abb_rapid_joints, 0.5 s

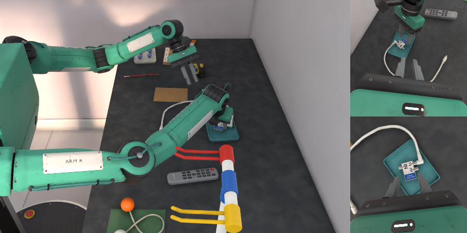R joints 74 -9 -67 41 -113 69 -17, 770 161 808, 21 38 -90, 88 -48 0, 48. L joints 51 42 -27 93 79 -88 128, 684 283 933, 32 -54 -78, -95 -20 -25, 19. Torso joints 529. Camera 491 -782 1651, 9 76 -64, 99 -11 1
T_ROB_R: MoveAbsJ [73.7,-8.8,-66.6,40.7,-112.7,68.7,-17.4], vmax, fine, tool0;
T_ROB_R: g_MoveTo 48.2;
T_ROB_L: MoveAbsJ [51.0,42.4,-26.5,92.8,79.0,-88.2,127.9], vmax, fine, tool0;
T_ROB_L: g_MoveTo 18.5;
Set_torso [528.6];

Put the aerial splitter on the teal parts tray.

T_ROB_R: MoveAbsJ [74.0,1.9,-66.7,65.2,-112.8,76.9,-4.3], vmax, fine, tool0;
T_ROB_L: MoveAbsJ [51.0,42.4,-26.5,92.7,79.0,-88.1,127.9], vmax, fine, tool0;
